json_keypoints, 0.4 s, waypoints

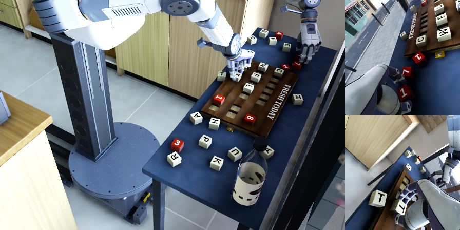R 453 220 798, 19 3 -98, -3 100 3, 26, tips 16 26 124, 24 67 125, 6 66 125, -10 43 56, -22 42 51. L 622 495 781, 0 0 -100, -57 82 0, 38, tips 15 -21 124, 24 -74 126, 6 -73 125, -10 -40 66, -22 -39 60. Base. Camera 767 -810 1588, -35 63 -69, 86 51 3
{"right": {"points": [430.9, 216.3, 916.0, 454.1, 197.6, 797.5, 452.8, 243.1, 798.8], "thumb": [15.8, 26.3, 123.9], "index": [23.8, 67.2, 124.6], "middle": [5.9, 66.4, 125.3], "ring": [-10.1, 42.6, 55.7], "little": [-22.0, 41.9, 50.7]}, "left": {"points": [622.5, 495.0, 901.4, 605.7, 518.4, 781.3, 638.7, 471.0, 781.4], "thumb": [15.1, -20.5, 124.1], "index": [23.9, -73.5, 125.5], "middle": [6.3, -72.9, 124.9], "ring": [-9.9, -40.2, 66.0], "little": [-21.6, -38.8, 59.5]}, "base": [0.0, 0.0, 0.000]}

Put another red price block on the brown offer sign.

{"right": {"points": [430.4, 215.9, 915.5, 454.1, 204.0, 797.5, 453.2, 234.8, 798.2], "thumb": [17.0, 42.1, 119.8], "index": [22.7, 60.4, 122.8], "middle": [6.1, 58.3, 122.3], "ring": [-10.2, 42.8, 55.5], "little": [-21.7, 41.9, 50.6]}, "left": {"points": [623.5, 493.6, 901.3, 606.7, 517.0, 781.3, 639.6, 469.7, 781.3], "thumb": [14.4, -20.0, 124.2], "index": [23.9, -73.6, 125.5], "middle": [6.3, -73.0, 124.9], "little": [-21.4, -38.8, 59.6]}}
